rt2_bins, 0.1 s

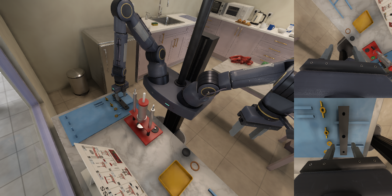R 335 -234 82, 0 0 -100, -100 -5 0, 54. L 253 441 365, 0 0 -100, 65 -76 0, 63. Base. Camera 713 362 762, -53 -48 -70, -73 67 9

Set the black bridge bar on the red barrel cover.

0 127 125 124 128 128 124 131 128 128 128 128 128 128 109 128 128 128
